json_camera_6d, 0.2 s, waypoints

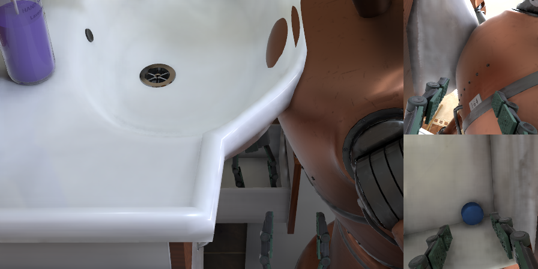R 138 121 1649, 20 83 52, 98 -20 -4, 63. L 154 150 1098, -1 -99 -16, 99 0 -10, 71. Camera 1476, -3 -71 -70
{"right": {"position": [0.138, 0.121, 1.649], "rotation": [-0.071, -0.522, 0.850, 0.978, -0.204, -0.043], "gripper": 0.063}, "left": {"position": [0.154, 0.150, 1.098], "rotation": [-0.099, 0.165, -0.981, 0.995, 0.004, -0.100], "gripper": 0.071}}

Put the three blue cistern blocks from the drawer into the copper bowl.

{"right": {"position": [0.139, 0.129, 1.656], "rotation": [-0.072, -0.522, 0.850, 0.978, -0.204, -0.042], "gripper": 0.063}, "left": {"position": [0.154, 0.149, 1.097], "rotation": [-0.101, 0.153, -0.983, 0.995, 0.004, -0.101], "gripper": 0.071}}
